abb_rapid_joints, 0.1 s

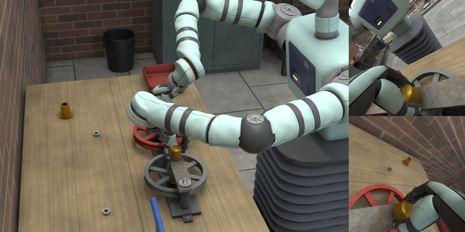R joints 108 42 -97 104 111 -115 173, 514 -109 115, 0 0 -100, 65 -76 0, 35, tips 13 16 105, 17 63 106, 4 63 105. L joints 87 39 -68 64 164 -124 -61, 514 111 115, -1 0 -100, 86 51 0, 36, tips 13 -15 105, 18 -63 105, 3 -64 105. Torso joints 215. Base. Camera 761 1247 970, -18 -83 -53, -98 21 0
T_ROB_R: MoveAbsJ [108.0,41.9,-97.1,104.4,110.5,-114.9,173.3], vmax, fine, tool0;
T_ROB_R: g_MoveTo 34.8;
T_ROB_R: Set_thumb [13.0,15.5,104.5];
T_ROB_R: Set_index [17.5,62.9,105.5];
T_ROB_R: Set_middle [3.7,63.0,105.1];
T_ROB_L: MoveAbsJ [87.4,39.2,-68.4,64.0,164.4,-124.0,-61.1], vmax, fine, tool0;
T_ROB_L: g_MoveTo 35.7;
T_ROB_L: Set_thumb [12.7,-15.1,104.8];
T_ROB_L: Set_index [18.1,-63.4,105.2];
T_ROB_L: Set_middle [3.1,-63.5,104.8];
Set_torso [215.3];
Set_base [0.0,0.0,0.0];

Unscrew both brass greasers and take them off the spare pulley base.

T_ROB_R: MoveAbsJ [108.0,41.8,-97.1,104.3,110.6,-114.9,173.2], vmax, fine, tool0;
T_ROB_R: g_MoveTo 30.0;
T_ROB_R: Set_thumb [13.0,19.5,104.5];
T_ROB_R: Set_index [17.5,57.9,105.5];
T_ROB_R: Set_middle [3.7,59.0,105.0];
T_ROB_L: MoveAbsJ [87.5,39.1,-68.6,64.1,164.0,-123.7,-60.6], vmax, fine, tool0;
T_ROB_L: g_MoveTo 31.0;
T_ROB_L: Set_thumb [12.7,-20.1,103.8];
T_ROB_L: Set_index [18.1,-59.4,105.2];
T_ROB_L: Set_middle [3.1,-60.5,104.8];
Set_base [0.1,0.1,0.0];
